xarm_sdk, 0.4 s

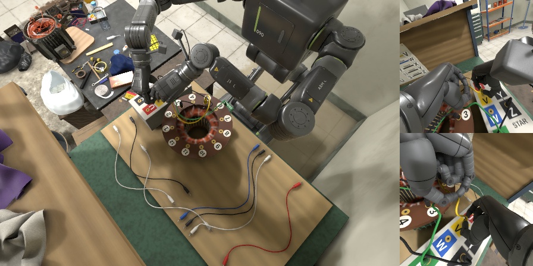R 547 -137 153, -16 29 -94, 91 41 -3, 1, tips 18 34 107, 19 55 109, 7 45 62, -10 42 56, -22 42 51. L 538 -98 223, 16 -38 -91, -99 0 -17, 0, tips 18 -39 107, 19 -51 108, 7 -45 63, -10 -43 56, -22 -42 51. Base. Camera 687 294 832, -23 -29 -93, -74 67 -2
right.set_servo_cartesian([546.6, -136.6, 153.3, -178.4, -19.1, 113.5])
right.set_gripper_position(12)
right.move_thumb(17.7, 33.7, 107.1)
right.move_index(18.5, 55.4, 108.6)
right.move_middle(6.8, 44.7, 62.5)
right.move_ring(-10.0, 42.5, 55.8)
right.move_little(-21.9, 42.0, 50.5)
left.set_servo_cartesian([538.1, -97.7, 222.8, -169.5, -21.8, -93.9])
left.set_gripper_position(0)
left.move_thumb(17.8, -39.4, 107.1)
left.move_index(19.3, -51.4, 107.6)
left.move_middle(6.6, -44.8, 62.8)
left.move_ring(-10.1, -42.8, 55.6)
left.move_little(-21.9, -41.8, 50.8)
base.move(0.0, 0.0, 0.0)

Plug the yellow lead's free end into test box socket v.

right.set_servo_cartesian([544.9, -137.3, 139.2, -178.2, -19.1, 113.4])
right.set_gripper_position(4)
right.move_thumb(21.7, 61.8, 86.0)
right.move_index(24.7, 30.4, 87.6)
right.move_middle(6.8, 44.8, 62.5)
right.move_ring(-10.0, 43.5, 55.8)
right.move_little(-21.6, 42.1, 50.4)
left.set_servo_cartesian([538.1, -97.4, 222.8, -169.5, -21.8, -93.9])
left.move_thumb(20.1, -57.1, 95.1)
left.move_index(22.7, -36.0, 96.1)
left.move_middle(6.6, -44.6, 63.4)
left.move_ring(-10.6, -42.3, 55.8)
left.move_little(-21.5, -41.8, 50.8)
base.move(0.0, 0.1, 0.0)
